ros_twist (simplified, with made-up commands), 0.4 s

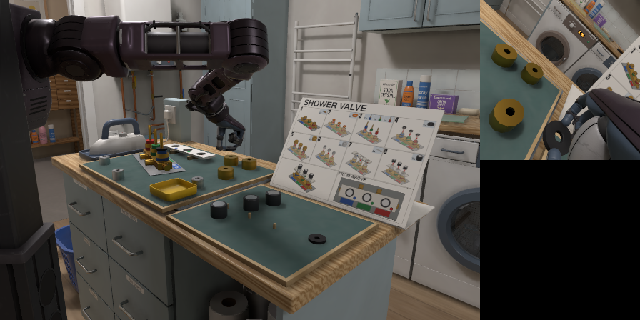R 369 -456 118, 0 0 -100, 61 -80 0, 19, tips 13 18 90, 14 61 91, 6 38 54, -8 35 48, -18 35 43. Base. Camera -652 -417 372, 96 -6 -27, -7 -100 0

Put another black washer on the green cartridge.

twist: {linear: {x: 0.160, y: 0.160, z: 0.034}, angular: {x: 0.00, y: 0.01, z: 0.49}}
gripper: {position: 0.004}
thumb: {thumb_x: 0.000, thumb_y: 0.000, thumb_z: 0.000}
index: {index_x: 0.000, index_y: 0.000, index_z: 0.000}
middle: {middle_x: 0.000, middle_y: 0.000, middle_z: 0.000}
ring: {ring_x: 0.000, ring_y: 0.000, ring_z: 0.000}
little: {little_x: 0.000, little_y: 0.000, little_z: 0.000}
cmd_vel: {linear: {x: 0.000, y: 0.000}, angular: {z: 0.000}}
